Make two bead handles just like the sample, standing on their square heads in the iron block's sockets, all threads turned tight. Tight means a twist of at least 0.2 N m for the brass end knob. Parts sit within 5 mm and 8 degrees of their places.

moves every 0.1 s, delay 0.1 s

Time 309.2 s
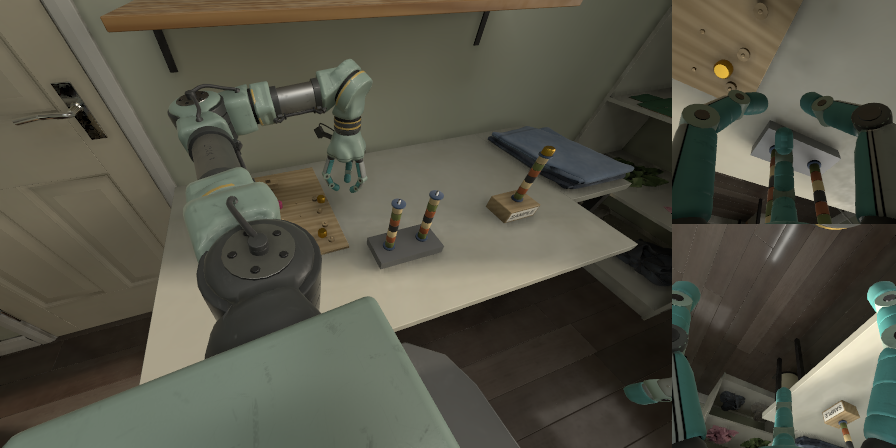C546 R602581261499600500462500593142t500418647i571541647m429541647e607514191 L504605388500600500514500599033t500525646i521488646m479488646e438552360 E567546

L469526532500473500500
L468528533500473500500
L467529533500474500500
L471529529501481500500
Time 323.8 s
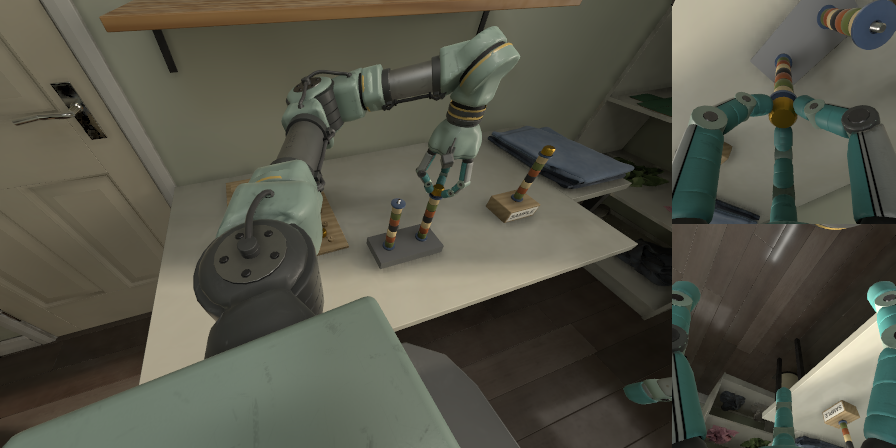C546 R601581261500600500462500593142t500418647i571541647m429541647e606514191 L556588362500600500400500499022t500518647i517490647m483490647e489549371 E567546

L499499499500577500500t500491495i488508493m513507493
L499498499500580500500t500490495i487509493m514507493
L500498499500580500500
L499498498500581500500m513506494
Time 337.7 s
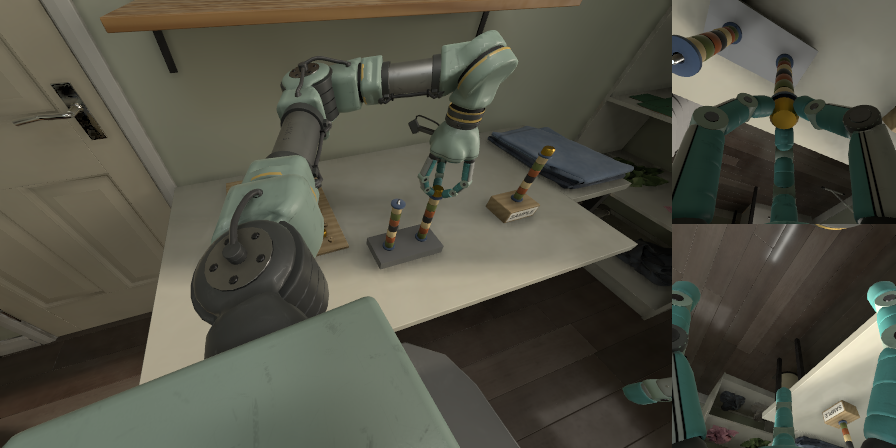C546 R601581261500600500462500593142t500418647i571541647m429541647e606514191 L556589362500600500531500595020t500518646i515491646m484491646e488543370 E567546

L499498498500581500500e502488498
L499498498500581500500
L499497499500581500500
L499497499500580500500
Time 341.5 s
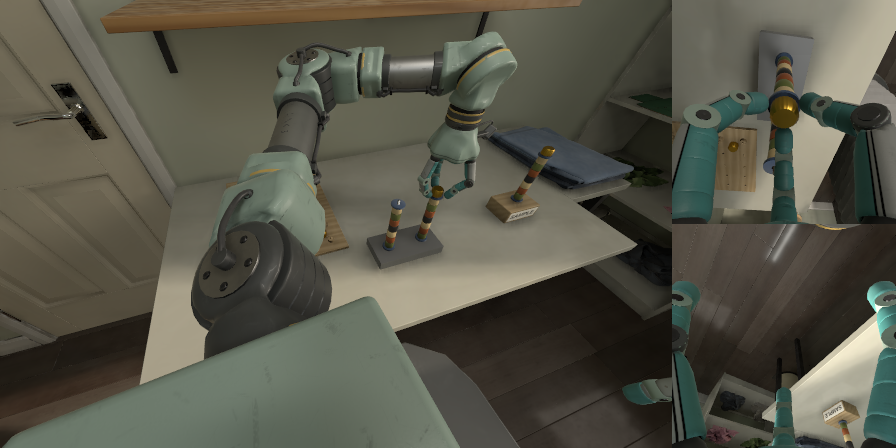C546 R601581261500600500462500593142t500418647i571541647m429541647e606515191 L556590362500600500588500452032t500524646i521488647m479488647e487538370 E567546

L499498498500419500500e502506501
L499498499500420500500
L499498499500420500500
L499498499500419500500
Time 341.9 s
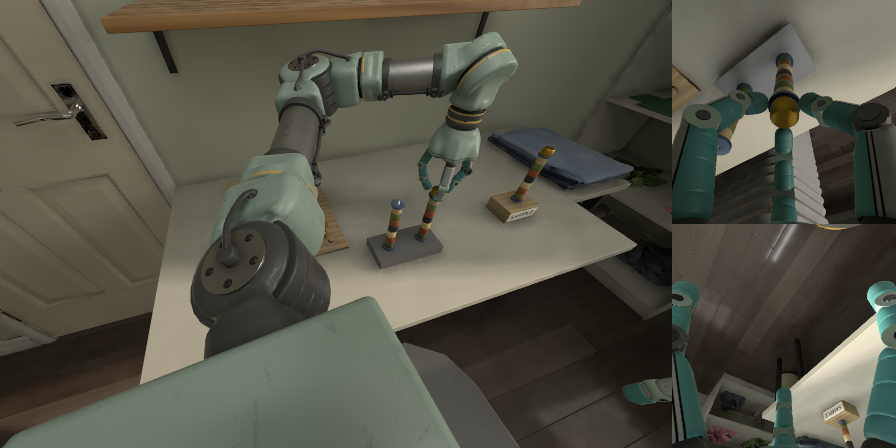C546 R601581261500600500462500593142t500418647i571541647m429541647e606515191 L556590362500600500594500533032t500524646i521488647m479488647e487540370 E567546

L500499499501419500500
L500499499501419500500
L500499498500419500500
L499498498500419500500
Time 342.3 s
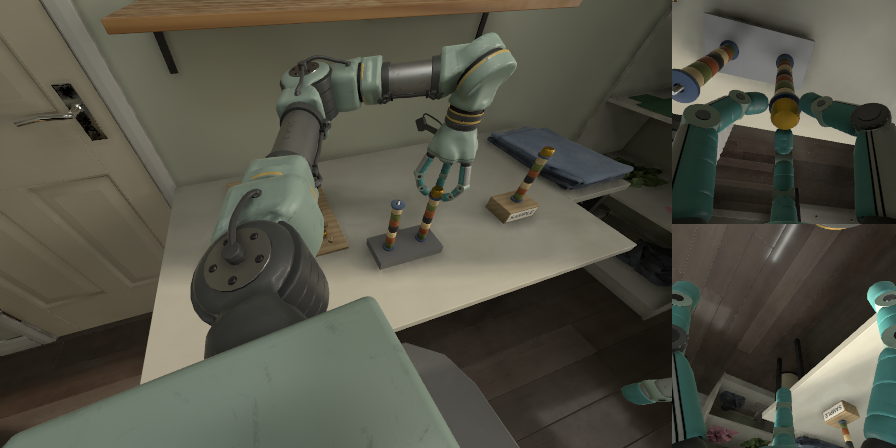C546 R601582261500600500462500593142t500418647i571541647m429541647e606515191 L556590363500600500529500596032t500524646i521488647m479488647e488544370 E567546

L499498498500419500500e504505500
L499498499500419500500
L500498499500420500500
L500498499500419500500
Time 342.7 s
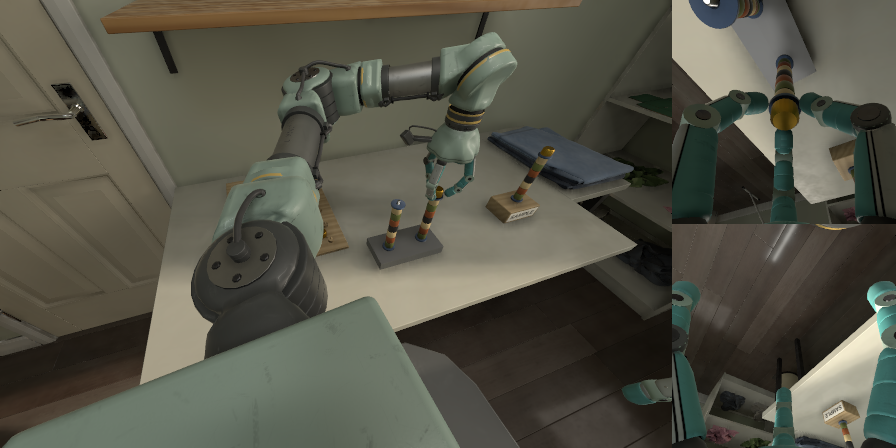C546 R601581261500600500462500593142t500418647i571541647m429541647e606515191 L556590362500600500457500590032t500524646i521488647m479488647e488545371 E567546

L499499499500419500500
L499499499500419500500
L499498499500423500500
L499498498500443500500
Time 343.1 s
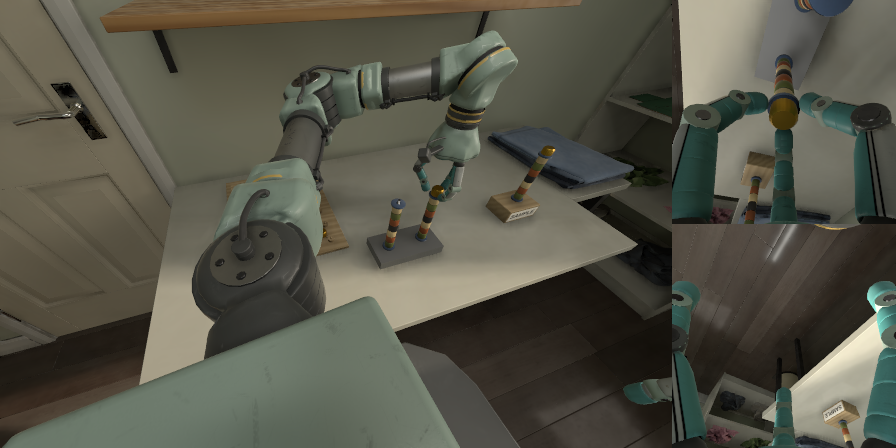C546 R601581261500600500462500593142t500418647i571541647m429541647e606514191 L556589363500600500402500519032t500524646i521488647m479488647e489548371 E567546

L500498498500465500500
hold
Lt500496500i496502500m504502500
Lm504503500
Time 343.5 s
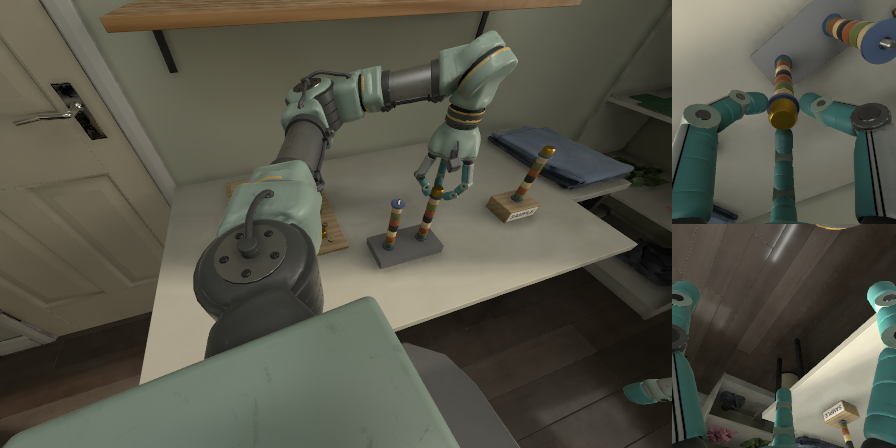C546 R601581261500600500462500593142t500418647i571541647m429541647e606514191 L556589362500600500402500480032t500524646i521488647m479488647e489549371 E567546

Lt500496500i496503500m504503500
Lt500496500i496503500m504503500
Lt500495498i493504497m507504497
Lt500484492i479512487m522512487
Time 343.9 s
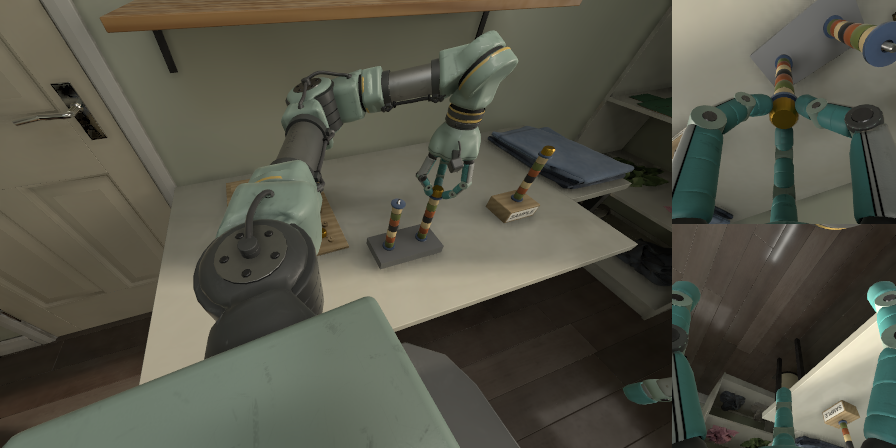C546 R601581261500600500462500593142t500418647i571541647m429541647e606514191 L556589362500600500402500479023t500520647i517490647m483490647e489549371 E567546

L499499499t500474484i468518474m533519474
Lt500471481i465520470m535520469
L499498499501504500500
L499497499501522500500
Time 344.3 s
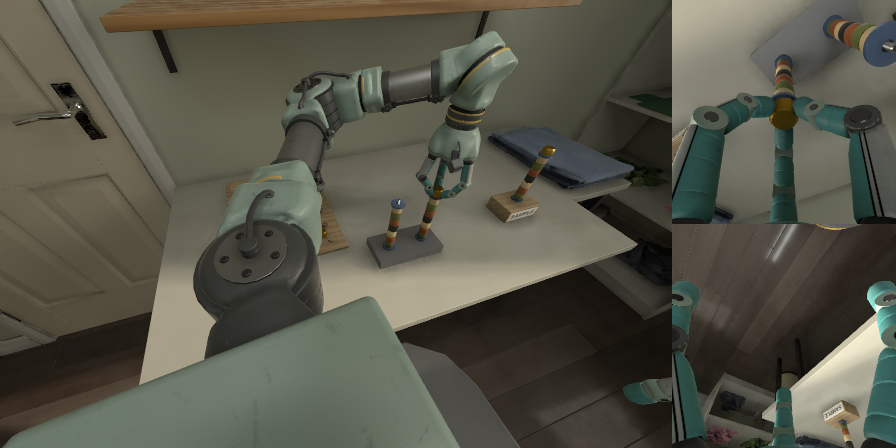C546 R601581261500600500462500593142t500418647i571541647m429541647e606514191 L556590362500600500402500479018t500517645i515491645m486491646e489549371 E567546

L499497499501543500500
L499497498500560500500t500473483
L499498498500569500500
L499498498500573500500
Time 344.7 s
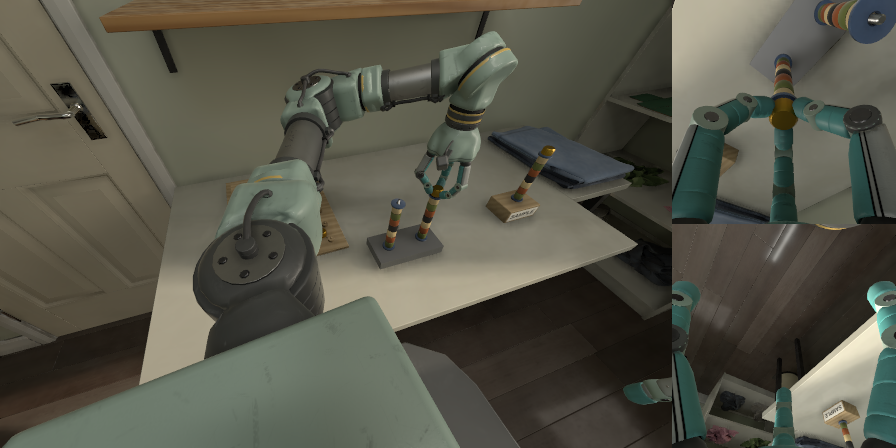C546 R601581261500600500462500593142t500418647i571541647m429541647e606514191 L556590363500600500401500511018t500517645i515491645m486491645e489548371 E567546

L499498498500574500500
L500498499500575500500
L500498499500575500500
L500498499500575500500
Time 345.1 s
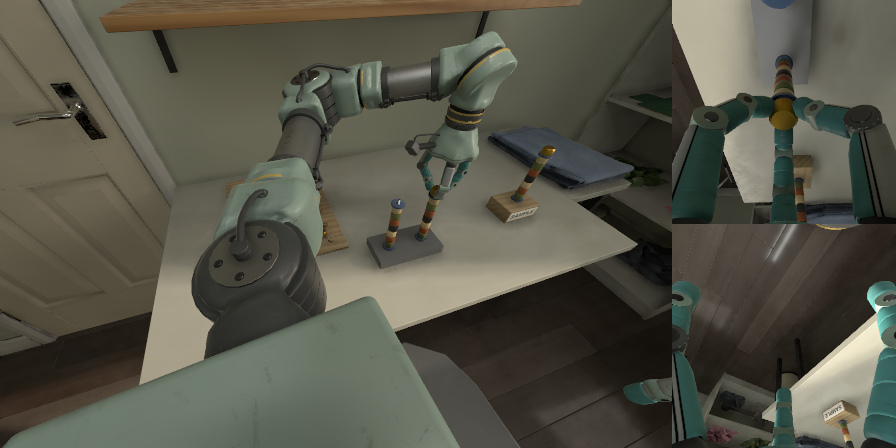C546 R601581261500600500462500593142t500418647i571541647m429541647e606514191 L556590362500600500435500576018t500517645i515491645m486491645e488546371 E567546

L499497498500574500500
L499497498500566500500
L499497498500556500500
L499498499501548500500
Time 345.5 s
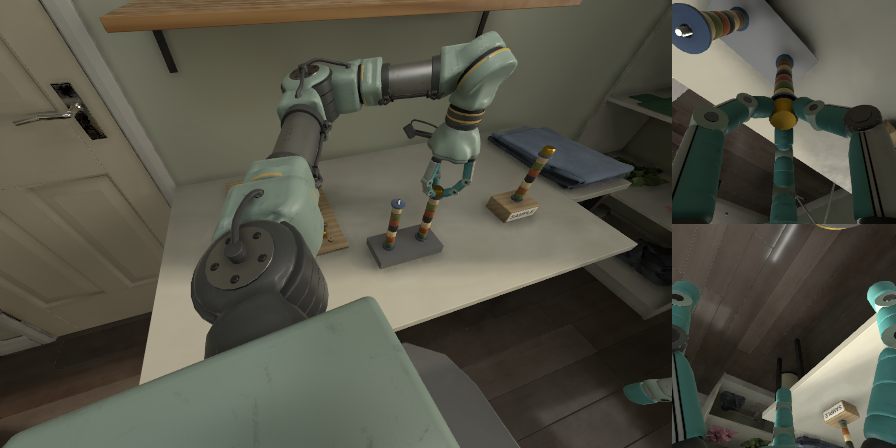C546 R601581261500600500462500593142t500418647i571541647m429541647e606514191 L556590362500600500505500600018t500517645i515491645m485492645e487543370 E567546

L500497498501544500500
L499498498500543500500
L499497498500542500500
L499497499500542500500e501492499
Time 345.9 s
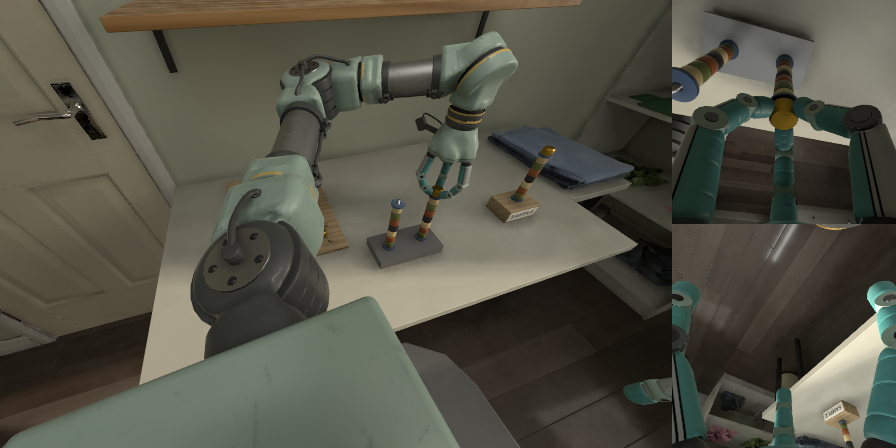C546 R601581261500600500462500593142t500418647i571541647m429541647e606514191 L556590362500600500551500586018t500517645i515491645m485492645e487542370 E567546

L499497499500542500500
L499497499500542500500
L500498499500542500500
L500497498500542500500
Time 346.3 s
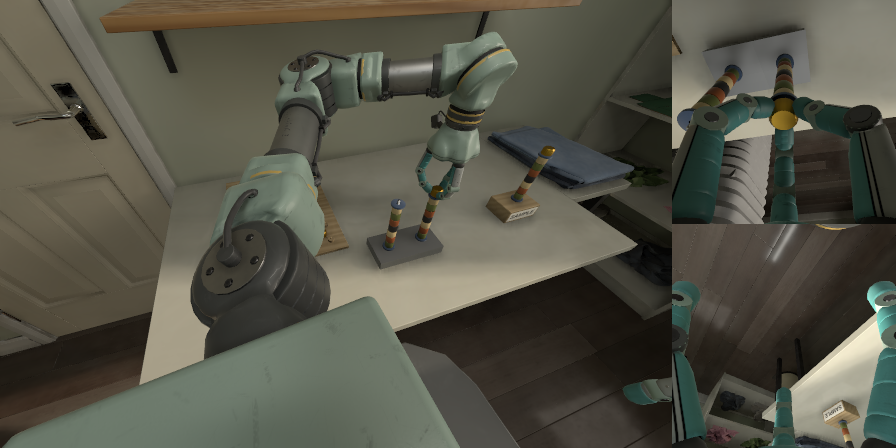C546 R601581261500600500462500593142t500418647i571541647m429541647e606515191 L556590362500600500583500556018t500517645i515491645m485492646e487540370 E567546

L499498498500542500500
L499497498500542500500
L499497499500542500500
L499497499500542500500
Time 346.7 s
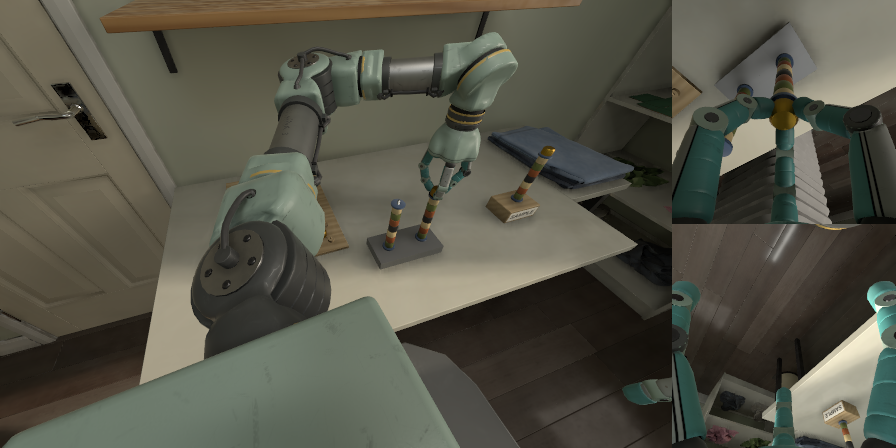C546 R601581261500600500462500593142t500418647i571541647m429541647e606515191 L556590362500600500599500516018t500517645i514490645m485492646e487539370 E567546

L499497499500542500500
L499497498500542500500i469523472m537517470
L499497498500542500500
L499497498500542500500
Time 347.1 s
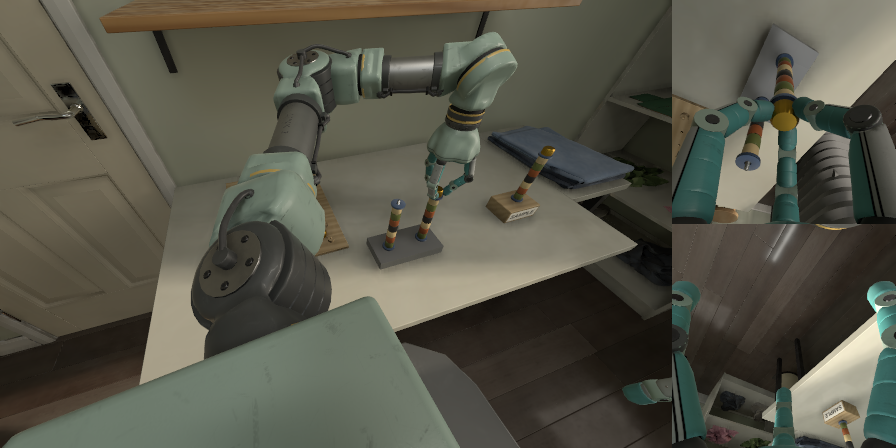C546 R601581261499600500462500593142t500418647i571541647m429541647e606515191 L556590362500600500596500473018t500517645i512489645m483494646e487538370 E567546

L499497498500541500500i471524472m539515469
L499497498500534500500
L499497498500526500500
L499497499500519500500i471525473m539514470
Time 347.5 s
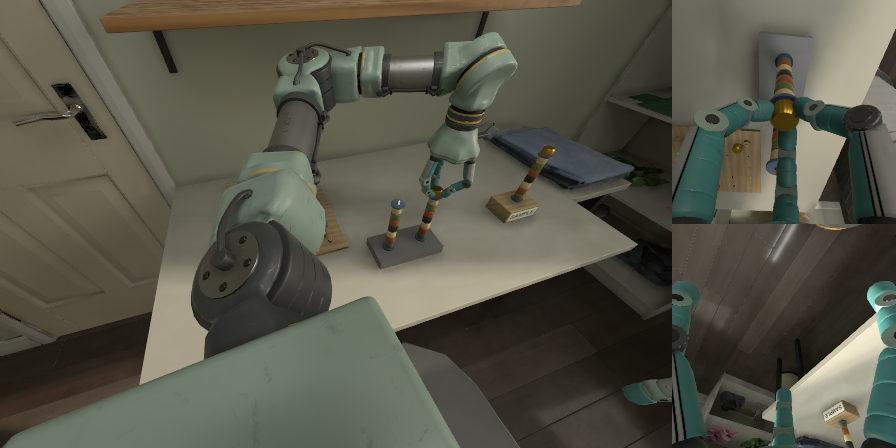C546 R601581261500600500462500593142t500418647i571541647m429541647e606515191 L556590362500600500575500434018t500517645i512489645m483494646e486537369 E567546

L499498499500496500500
Li472526472
hold
Lm540514469
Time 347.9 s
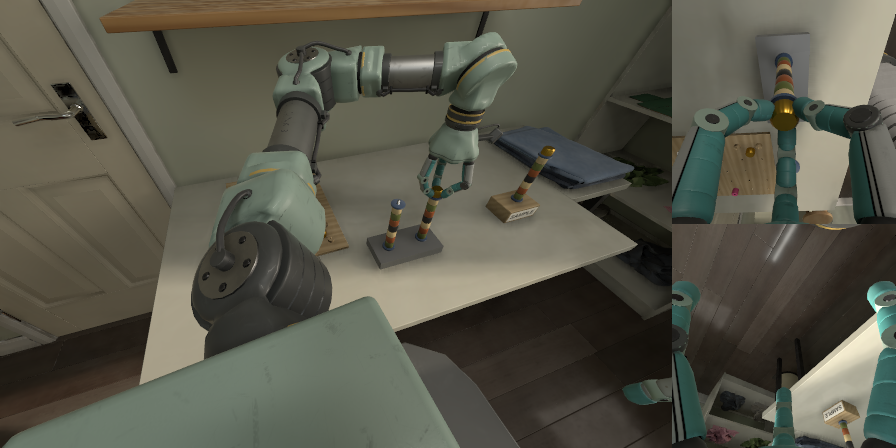C546 R601581261500600500462500593142t500418647i571541647m429541647e606515191 L556590362500600500573500431018t500517645i513490645m483493646e486537370 E567546

hold
L499498498500502500500
L499498498500507500500
L499498498500513500500
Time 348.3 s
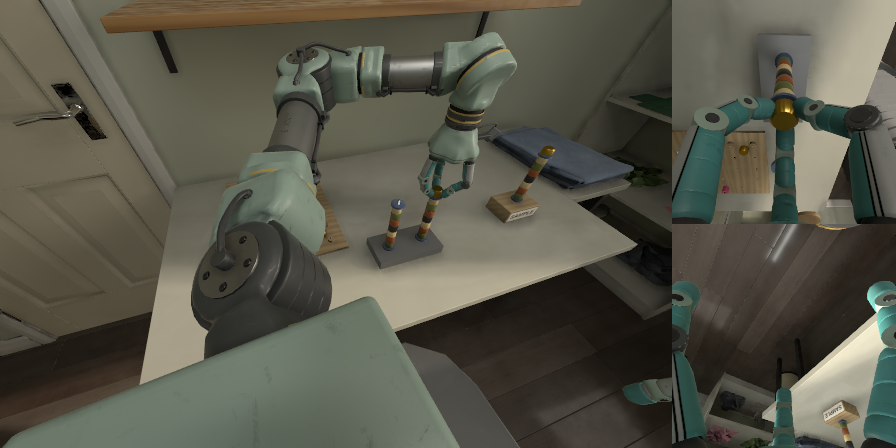C546 R601581261500600500462500593142t500418647i571541647m429541647e606515191 L556590362500600500576500435018t500517645i514491645m484492646e486538370 E567546

L499498498500517500500
L499498498501518500500
L499498499501515500500
L499498499500512500500
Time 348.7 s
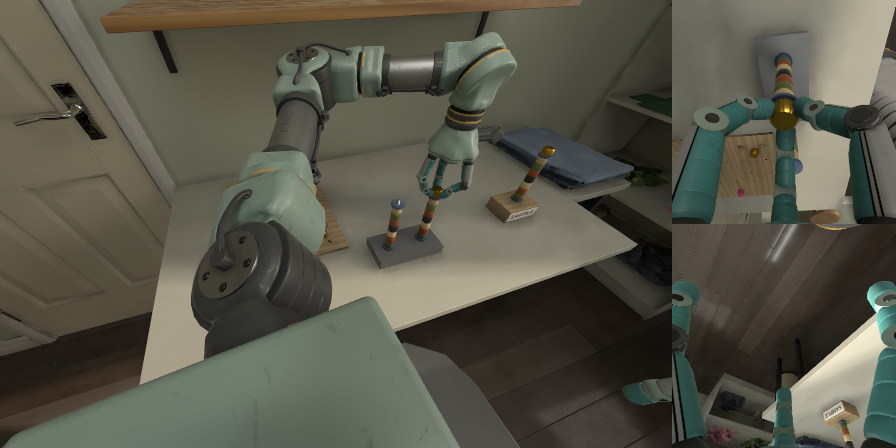C546 R601581261500600500462500593142t500418647i571541647m429541647e606515191 L556590362500600500566500425018t500517645i513490645m484493646e486537370 E567546

L499498499500509500500t499473482i471526472
L499498498500498500500
hold
hold
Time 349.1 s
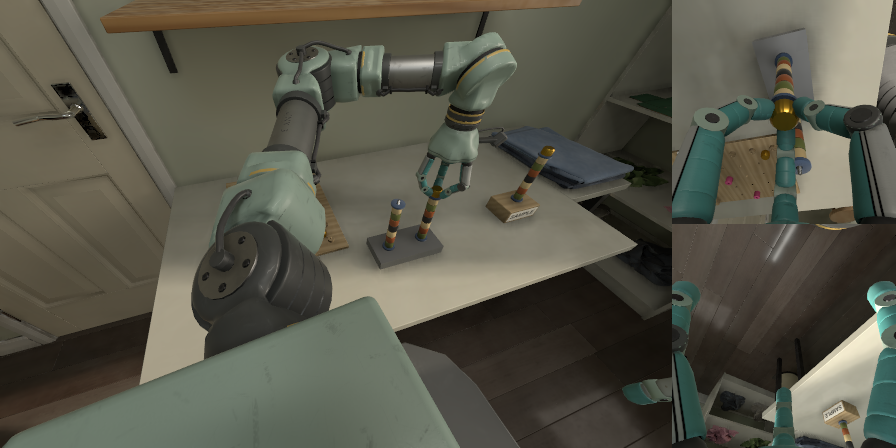C546 R601581261500600500462500593142t500418647i571541647m429541647e606515191 L556590362500600500559500419018t500517645i513490645m484493646e486537370 E567546

hold
hold
L499498499500505500500t499473483i471526473m540514469
L499498499500508500500
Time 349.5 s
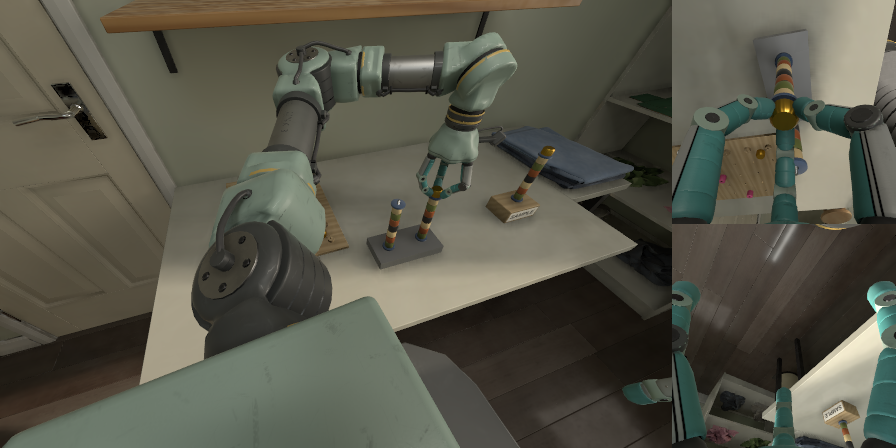C546 R601581261500600500462500593142t500418647i571541647m429541647e606515191 L556590362500600500563500422018t500517645i514491645m484492646e486537370 E567546

L499498499500508500500
hold
Lt499473483i471527472m540513469
hold
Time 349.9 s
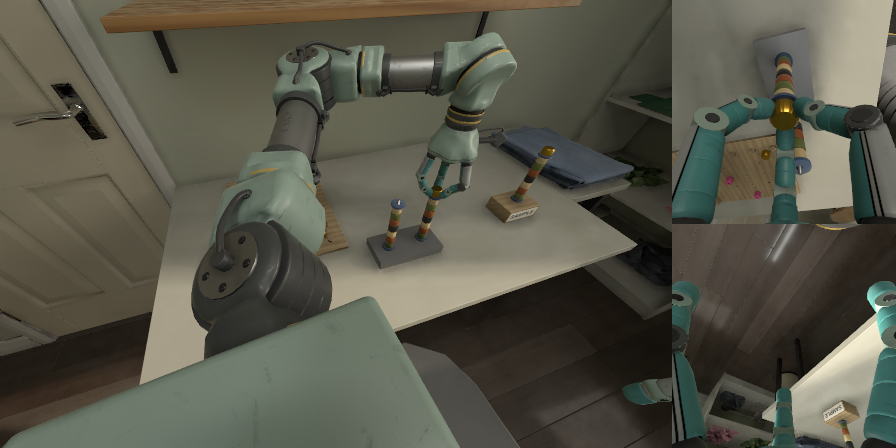C546 R601581261500600500462500593142t500418647i571541647m429541647e606515191 L556590362500600500558500419018t500517645i514490645m484492646e486537370 E567546

hold
L500498498500504500500t499473483i472527472
L500498498500506500500t499473483m540513468
L499498498500506500500t499473483
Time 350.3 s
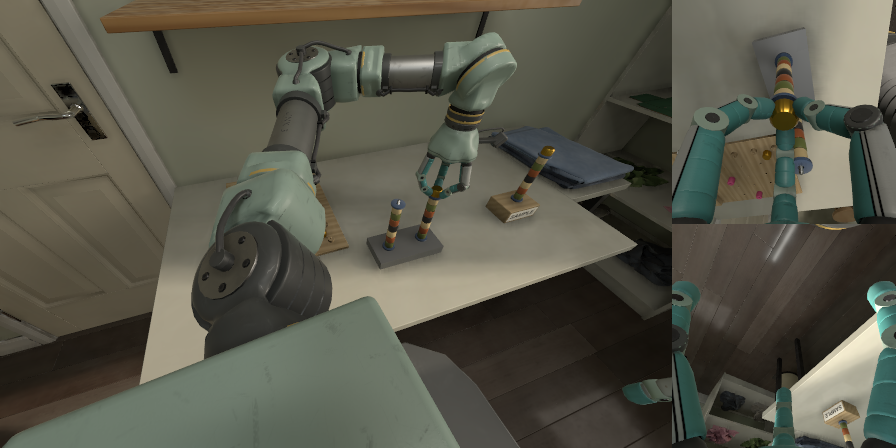C546 R601581261500600500462500593142t500418647i571541647m429541647e606515191 L556590362500600500556500417018t500517645i514491645m484492646e487537370 E567546

Lt499473483i472528472
Lt499473483
Lt499473483
Lt499473483
Lt499473483
L499498499500502500500t499473483m540512468
L500498499500504500500t499473483
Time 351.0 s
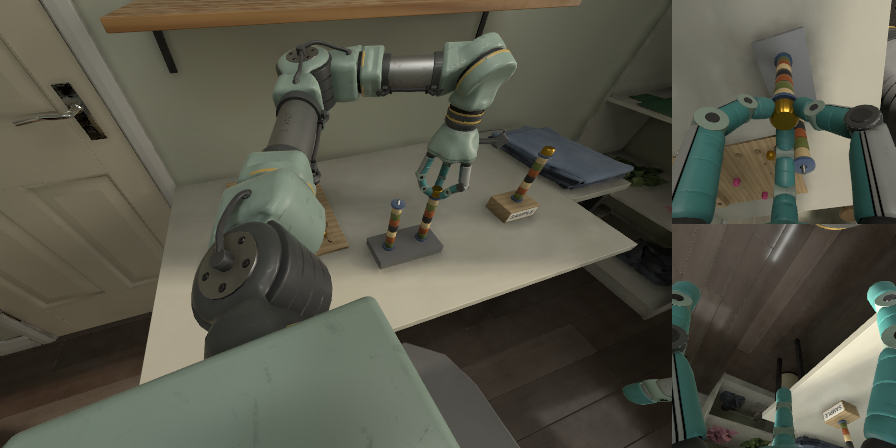C546 R601581261500600500462500593142t500418647i571541647m429541647e606515191 L556590362500600500554500416018t500517645i514491645m484492646e486537370 E567546

L500498499500505500500t499473483
L500498498501505500500t499473483
Lt499473483
L499498498t499473483
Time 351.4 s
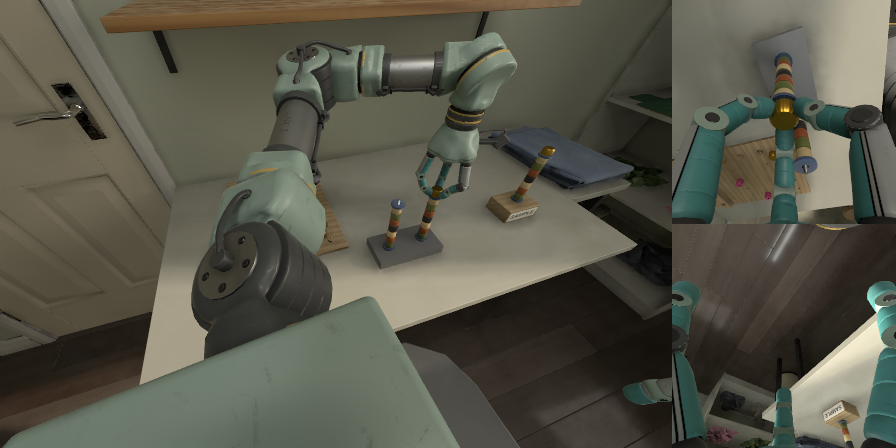C546 R601581261500600500462500593142t500418647i571541647m429541647e606515191 L556590362500600500551500414018t500517645i514491645m484492646e487537370 E567546

L499498498500502500500t499473483
Lt499473483
Lt498473483
L499498499t498473483
L499498499500503500500t498473483i472528472
L499498499500505500500t498473483
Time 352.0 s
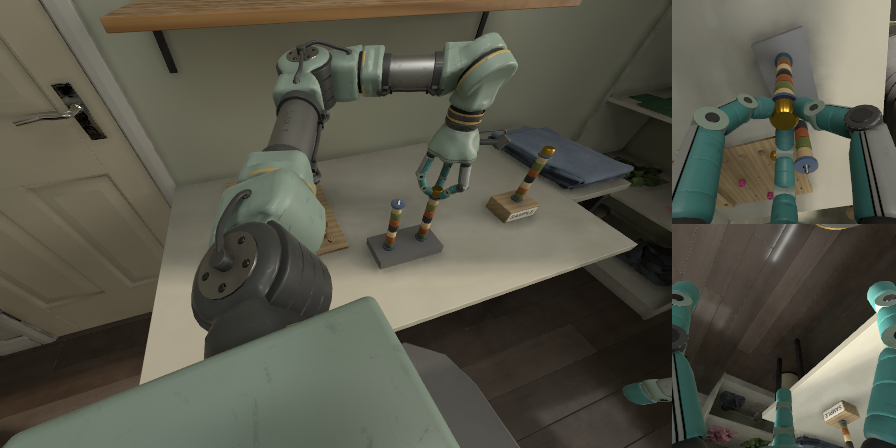C546 R601581261500600500462500593142t500418647i571541647m429541647e606515191 L556590362500600500550500414018t500517645i514491645m484492646e487537369 E567546

Lt498473483m540512468
Lt498473483
Lt498473483
Lt498473483
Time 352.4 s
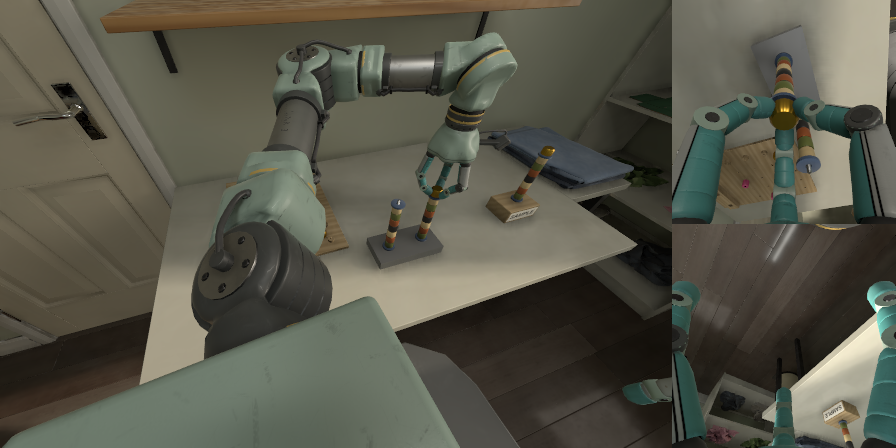C546 R601581261500600500462500593142t500418647i571541647m429541647e606515191 L556590362500600500548500412018t500517645i514491645m485492645e486537370 E567546

Lt498473483
Lt498473483
Lt499479488i474521479m533513477
Lt500492497i491509495m512504495
Lt500501500i501500500m500499500
Lt500502500i502500500m499498500
Lt500503500i503500500m499498500
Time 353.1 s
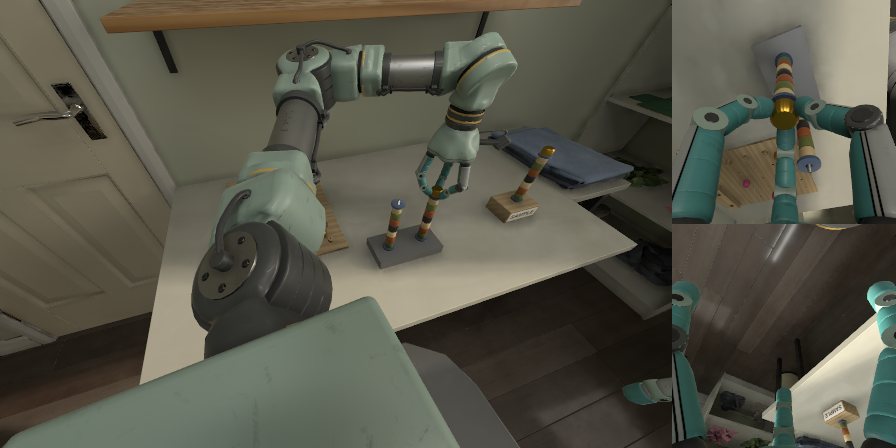C546 R601581261500600500462500593142t500418647i571541647m429541647e606515191 L556590362500600500547500412021t500519646i515490646m483492646e486537370 E567546

Lt500501499m499498499
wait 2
L499497498
L499488498
L499477498
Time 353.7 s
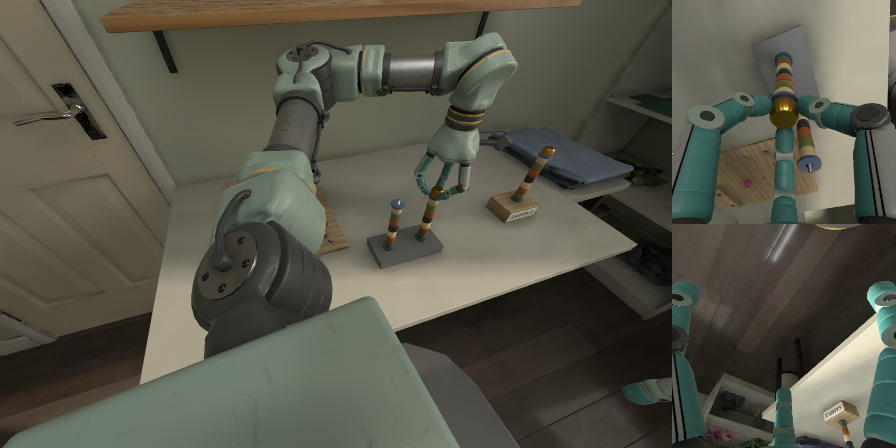C546 R601581261500600500462500593142t500418647i571541647m429541647e606515191 L556590362499600500547500412026t500521645i518489646m481490645e487537370 E567546

L500470499
L500469499500500499500t500500501i501499500m499499501
L499477498t500502501i502499500m498499501
L499486498t500502501i503499500m498499501
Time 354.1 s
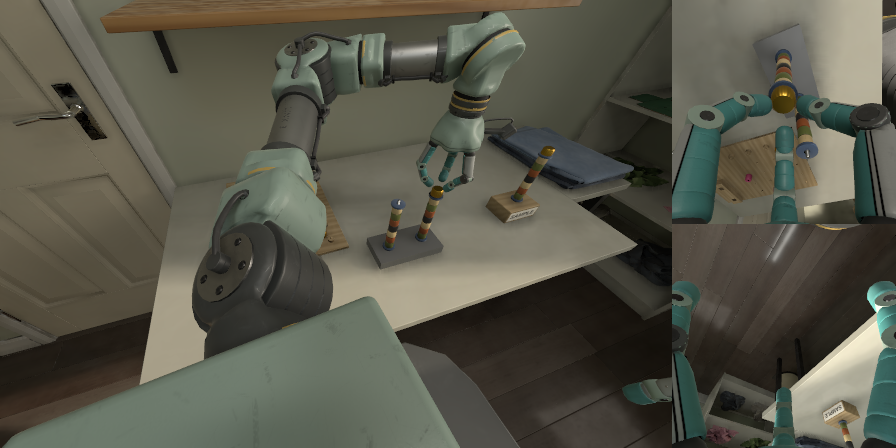C546 R601581261500600500462500593142t500418647i571541647m429541647e606515191 L556583362500600500547500412026t500521645i518490646m481490646e487534369 E567546

Lt500502501
Lt500502501
Lm499499500
hold
L498497499i501499500
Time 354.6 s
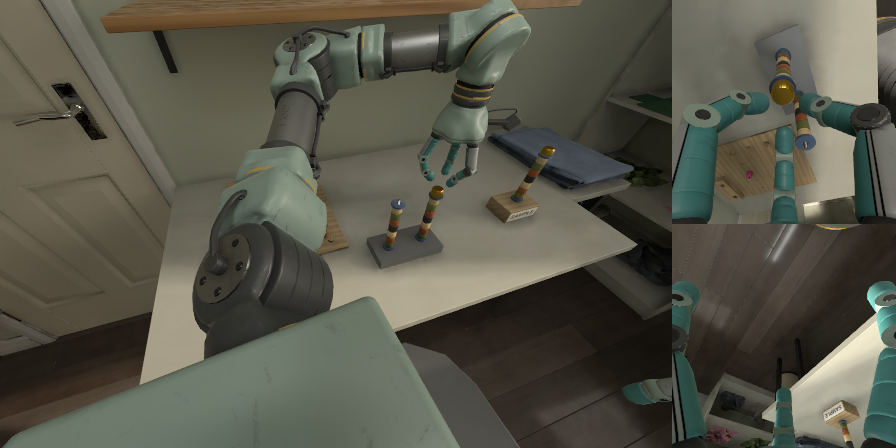C546 R601581261500600500462500593142t500418647i571541647m429541647e606515191 L556580362500600500547500412032t500524647i521488646m479488646e487532369 E567546

L490495500501498500500
L479492501501496500500
L463495503500489500500
L451499503500483500500
L444505504500477500500
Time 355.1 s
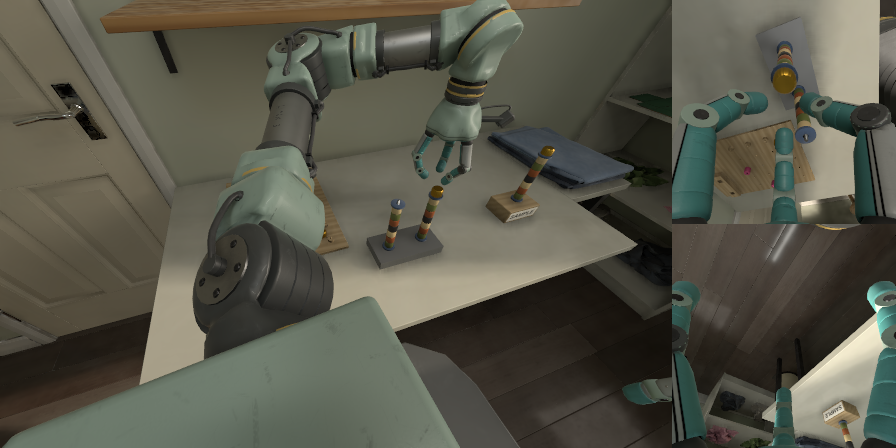C546 R601581261499600500462500593142t500418647i571541647m429541647e606515191 L552579363500600501550500413033t500524647i522488646m479488646e482533369 E567546

L443508504500475500500
L444509504500473500500
L446509504500473501500
L447511504500473501500
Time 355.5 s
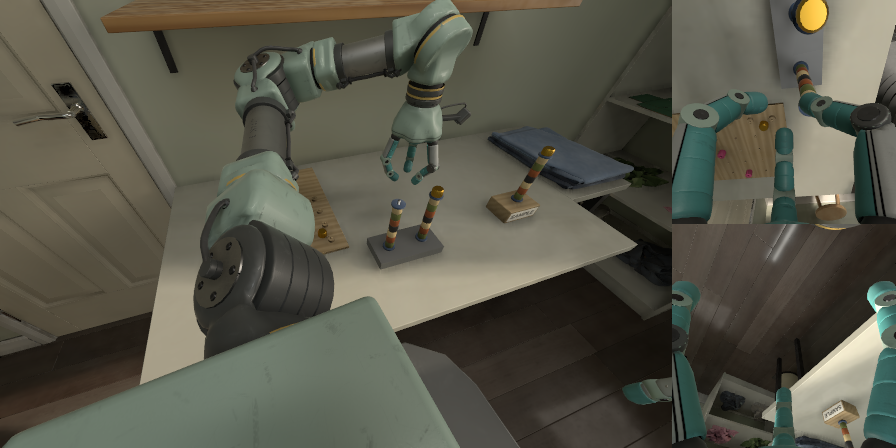C546 R601581261500600500462500593142t500418647i571541647m429541647e606515191 L533581365501600500572500430033t500524647i522488646m479488646e464543368 E567546

L449514504500473501500
L453520503500473500500
L457526503500473500500
L462532502500473500500
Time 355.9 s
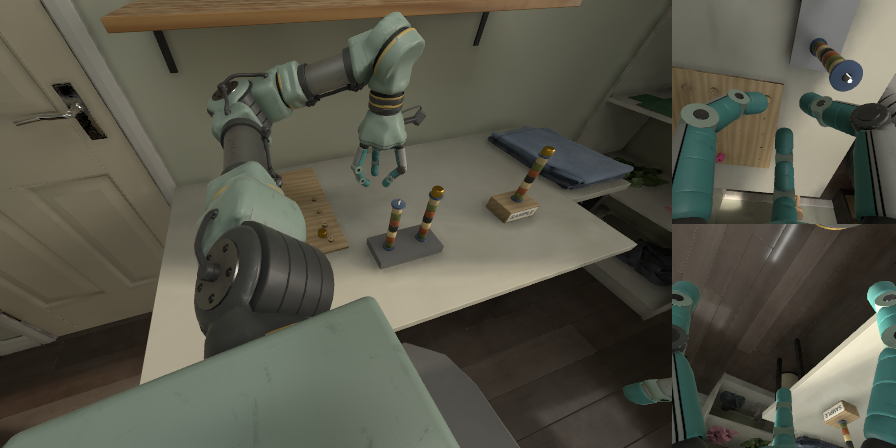C546 R601581261499600500462500593142t500418647i571541647m429541647e607515191 L520585366500600500587500450033t500524647i522488646m479488646e454550366 E567546

L465536502500474500500
L466539502500474500500
L466540502500474500500e464525479
L465542502500473500500e464521477
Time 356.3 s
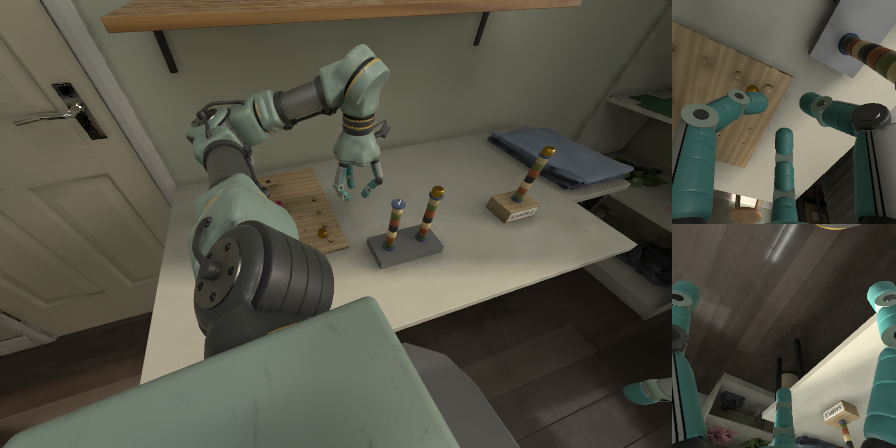C546 R602581261499600500462500593142t500418647i571541647m429541647e607515191 L509596367501600500597499476033t500524647i522488646m479488646e443560362 E567546

L464543502500473500500
L463545502500473500500
L464546502500475500500
L469543502500481500500
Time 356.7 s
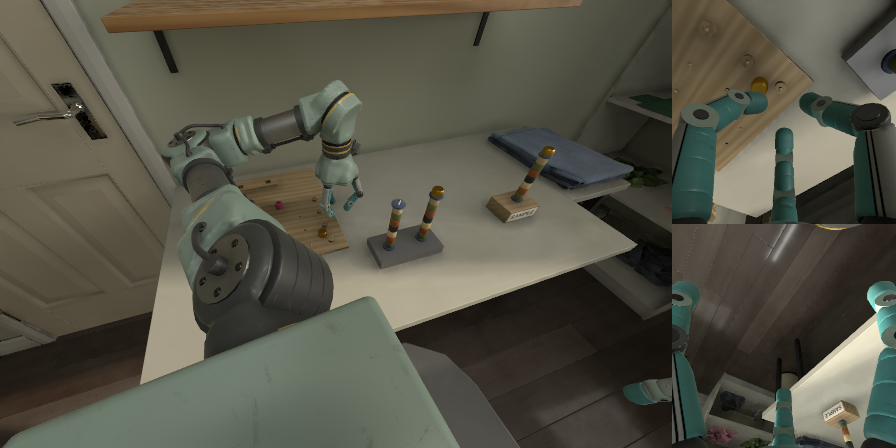C546 R602581261499600500462500593142t500418647i571541647m429541647e607515191 L499609368500600500600500504033t500524647i522488646m479488646e432567354 E567546

L476536501500488500500e481521479
L485524501
hold
L496504499
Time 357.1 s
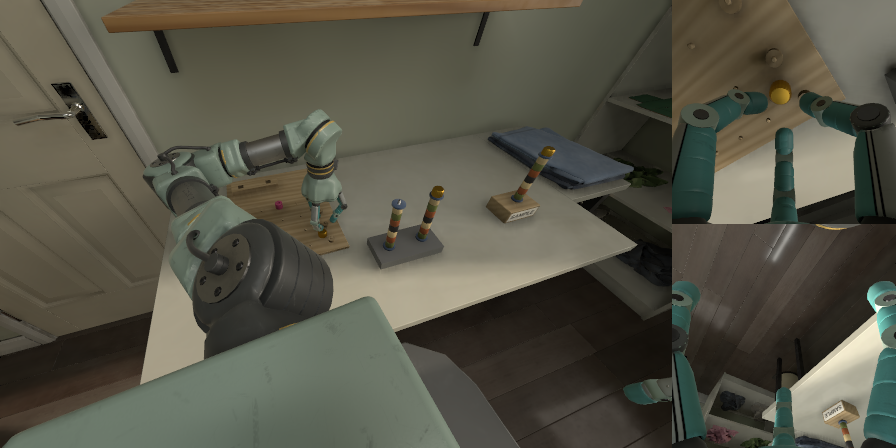C546 R602581261500600500462500593142t500418647i571541647m429541647e607515191 L490622369500600500598500520033t500524647i522488646m479488646e424574347 E567546

hold
hold
hold
L500508499
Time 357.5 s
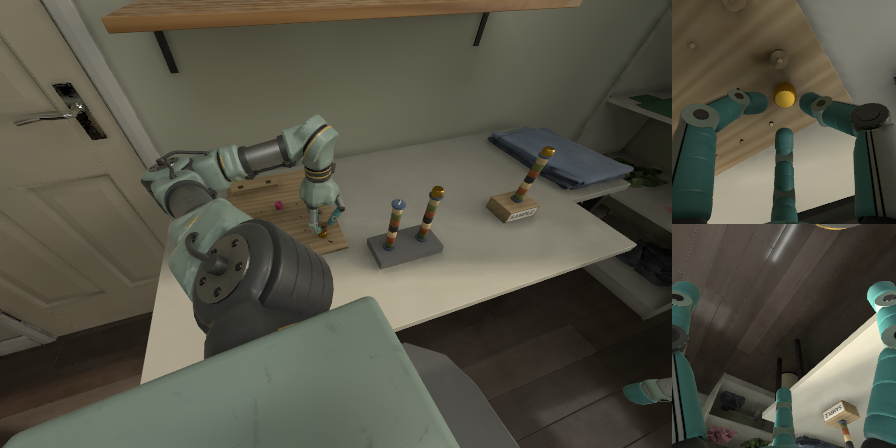C546 R602581261500600500462500593142t500418647i571541647m429541647e607515191 L490623369500600500598500521033t500524647i522488646m479488646e424575346 E567546

L501516499e500498501
L501523499e499495501
L500523499e500492502
L499517499
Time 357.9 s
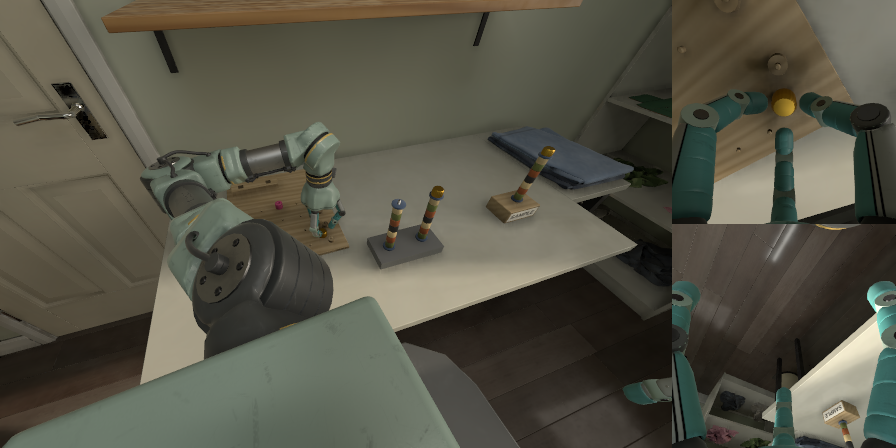C546 R602581261500600500462500593142t500418647i571541647m429541647e607515191 L490628369500600500598500521033t500524647i522488646m479488646e423574346 E567546

hold
hold
L500500499t500496500i497501500m503502500
Lt500489500i491505500m510505500
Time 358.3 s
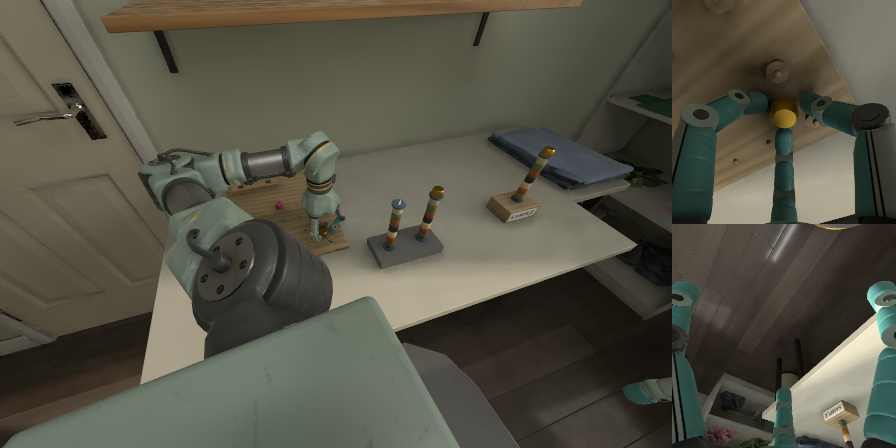C546 R602581261500600500462500593142t500418647i571541647m429541647e607515191 L490631369500600500598500521033t500524647i522488646m479488646e423573346 E567546

hold
Lt500498500i497502500m502501500
Lt500497498i498502498m504503497
Lt500493496i492505495m509506494
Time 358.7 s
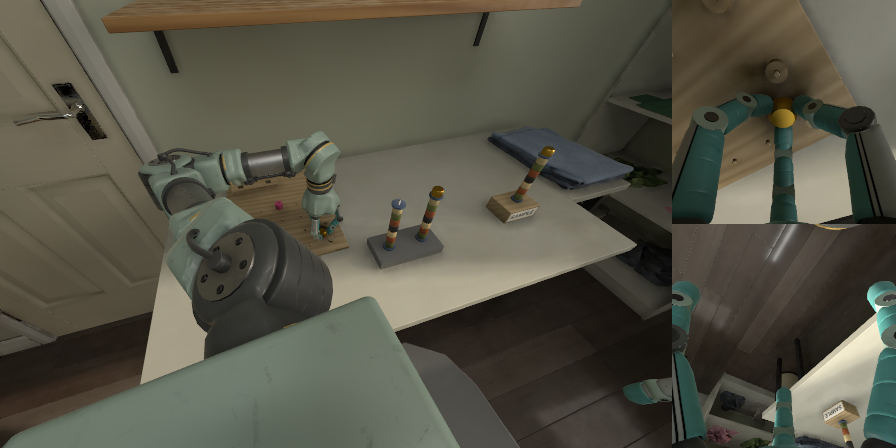C546 R602581261500600500462500593142t500418647i571541647m429541647e607515191 L490631369500600500598500521022t500518648i517490647m483490648e423573346 E567546

Lt500488494i487507493m514509492
Li487507493m514509492
L499497499m514509493
L499489499t500491496i489506495m512508494
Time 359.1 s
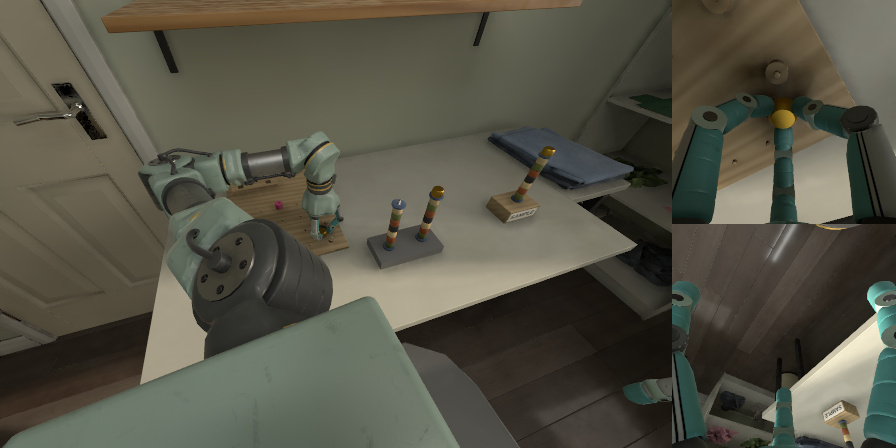C546 R602581261500600500462500593142t500418647i571541647m429541647e607515191 L490631369500600500598500521020t500517646i516491646m484490646e423573346 E567546

L500480498500499500500t500492497i491505497m510507496
L503467497500495500500i491505496
L507458496500490500500m510507495
L513454494500484500500i490505495e515488515
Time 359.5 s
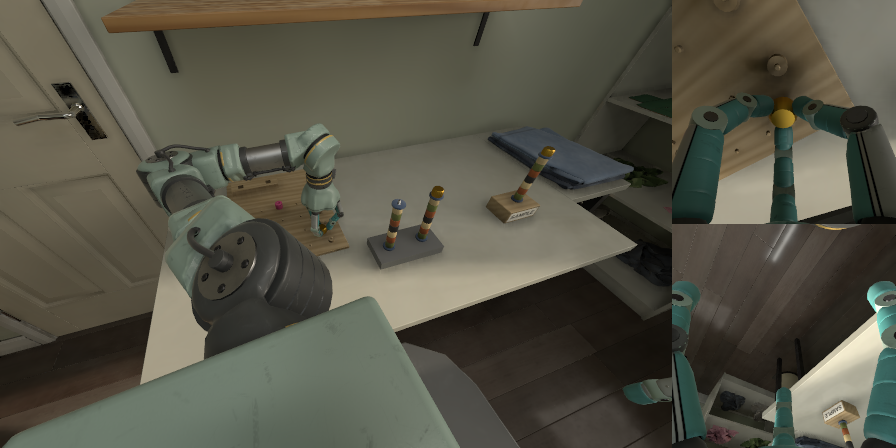C546 R602581261500600500462500593142t500418647i571541647m429541647e607515191 L491624369501600500597500524020t500517647i516491646m484490647e424570347 E567546

L518454493500479500500t500490495i489506494m512508493e519489518
L521457492500476500500t500489495i488507494m513509493e523490520
L522460492500475500500i487507493m514509492e524489520
L522462491500474500500t500489495
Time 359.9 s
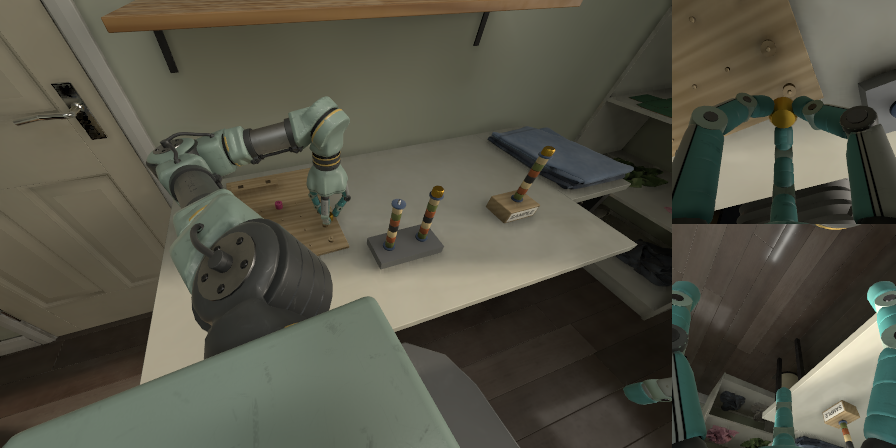C546 R602581261500600500462500593142t500418647i571541647m429541647e607515191 L495612368501600500590499543020t500517647i516491646m484490647e427568351 E567546

L522463491500474500500
L521464491500473500500
L521464491500474500500
L521465492500474500500
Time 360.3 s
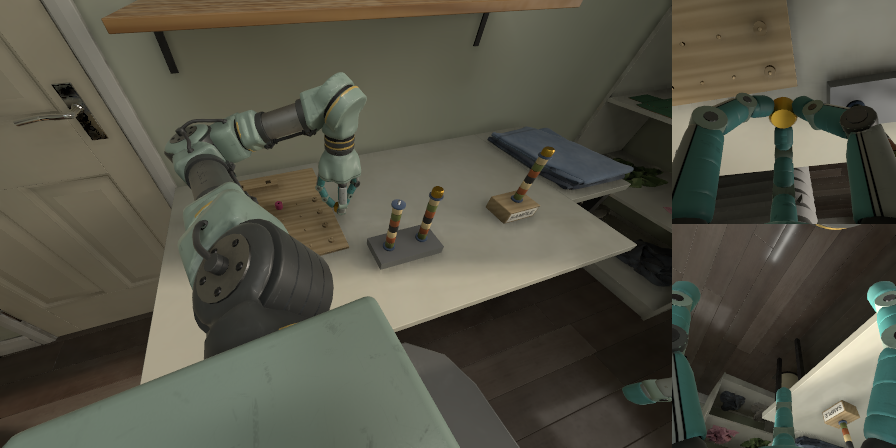C546 R602582261500600500462500593142t500418647i571541647m429541647e607515191 L503601365501600500573499568020t500517647i516491646m484490647e436563358 E567546

L521465492500474500500
L522465492500474500500
L522466491500474500500
L524467490500474500500
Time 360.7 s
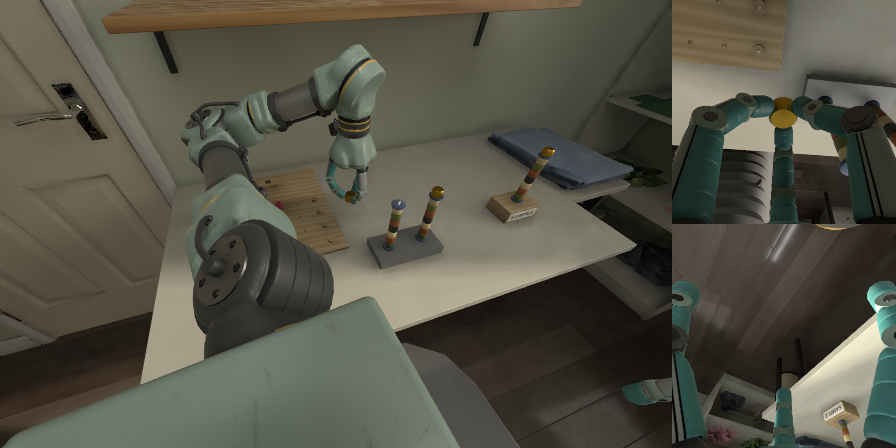C546 R602582261500600500462500593142t500418647i571541647m429541647e607515191 L509592363500600500555499583020t500517647i516491646m484490647e442559361 E567546

L526469490500474500500
L531474488500474500500
L535478487500474500500
L539484486500474500500
